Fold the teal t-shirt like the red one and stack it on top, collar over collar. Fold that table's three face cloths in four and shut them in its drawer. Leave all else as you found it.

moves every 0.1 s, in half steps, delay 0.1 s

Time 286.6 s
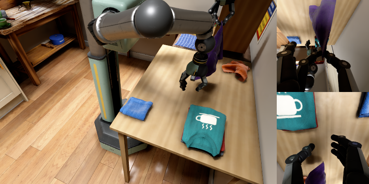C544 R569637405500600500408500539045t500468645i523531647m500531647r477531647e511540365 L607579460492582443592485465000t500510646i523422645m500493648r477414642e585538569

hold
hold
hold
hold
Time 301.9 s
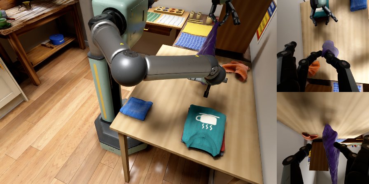C544 R595632414537564567410507543060t500460645i523603629m500538647r477603629e494567348 L605581463499590457416522549000t500508645i523422645m500493648r477414642e583531564

L499504503501484508500
L498500501500492504500
hold
hold
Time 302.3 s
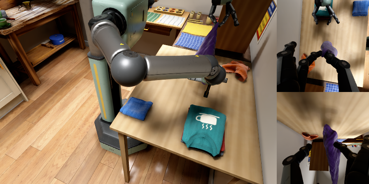C544 R595632414537564567410507543060t500460645i523603629m500538647r477603629e494567348 L605582463499591458410517539000t500508645i523422645m500493648r477414642e583532564

hold
hold
hold
hold
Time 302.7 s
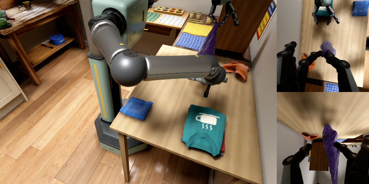C544 R595632414537564567410507543060t500460645i523603629m500538647r477603629e494567348 L605582463499591458410517539000t500508645i523422645m500493648r477414642e583532564

hold
hold
hold
hold
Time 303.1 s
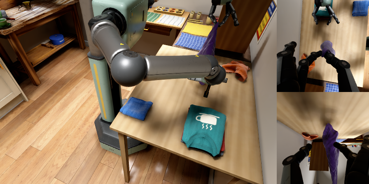C544 R595632414537564567410507543060t500460645i523603629m500538647r477603629e494567348 L605582463499591458410517539000t500508645i523422645m500493648r477414642e583532564

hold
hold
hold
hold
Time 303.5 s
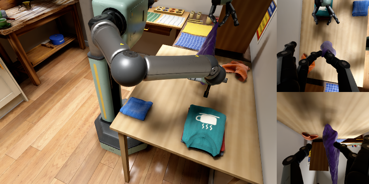C544 R595632414537564567410507543060t500460645i523603629m500538647r477603629e494567348 L605582463499591458410517540000t500508645i523422645m500493648r477414642e583532564

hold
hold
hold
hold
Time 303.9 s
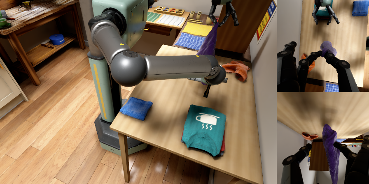C544 R595632414537564567410507543060t500460645i523603629m500538647r477603629e494567348 L605582463499591458410517539000t500508645i523422645m500493648r477414642e583532564

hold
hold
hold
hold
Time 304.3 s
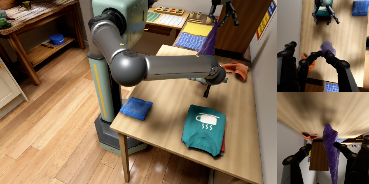C544 R595632414537564567410507543060t500460645i523603629m500538647r477603629e494567348 L605582463499591458410517539000t500508645i523422645m500493648r477414642e583532564

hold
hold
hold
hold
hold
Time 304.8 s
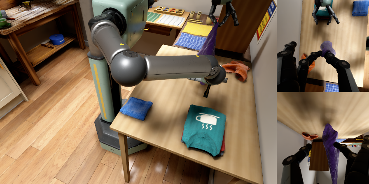C544 R595632414537564567410507543060t500460645i523603629m500538647r477603629e494567348 L605582463499591458410517539000t500508645i523422645m500493648r477414642e583532564

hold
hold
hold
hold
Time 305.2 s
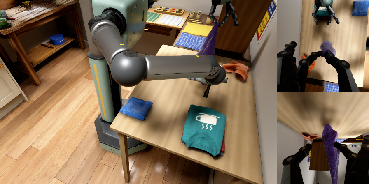C544 R595632414537564567410507543060t500460645i523603629m500538647r477603629e494567348 L605582463499591458410517539000t500508645i523422645m500493648r477414642e583532564

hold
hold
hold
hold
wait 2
